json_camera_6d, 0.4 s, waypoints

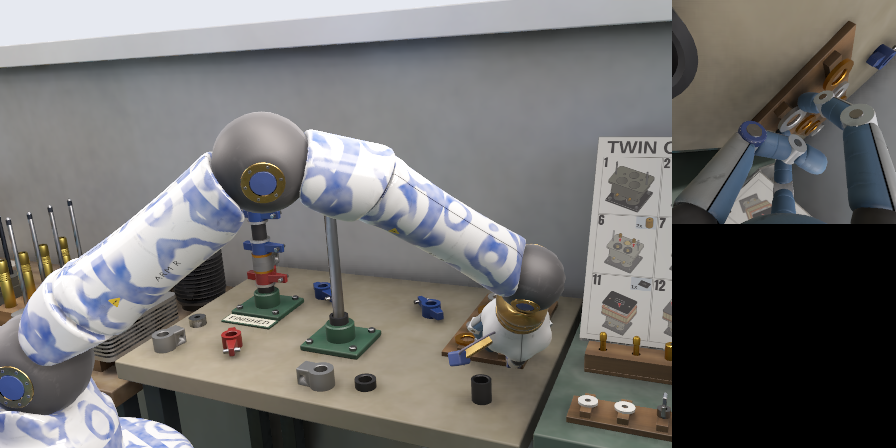R 245 182 983, 12 49 87, 1 -87 49, 38, tips 0 29 102, 22 11 147, -25 13 148. Base. Camera 1268, -9 -96 -28
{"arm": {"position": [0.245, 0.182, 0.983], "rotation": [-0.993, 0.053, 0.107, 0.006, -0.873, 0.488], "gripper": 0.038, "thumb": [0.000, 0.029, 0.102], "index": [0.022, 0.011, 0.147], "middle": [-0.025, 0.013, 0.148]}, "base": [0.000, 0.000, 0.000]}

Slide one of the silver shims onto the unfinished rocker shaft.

{"arm": {"position": [0.207, 0.124, 0.973], "rotation": [-0.992, 0.055, 0.110, 0.010, -0.856, 0.517], "gripper": 0.023, "thumb": [0.000, 0.028, 0.102], "index": [0.013, 0.012, 0.144], "middle": [-0.021, 0.012, 0.147]}, "base": [0.000, 0.000, 0.000]}
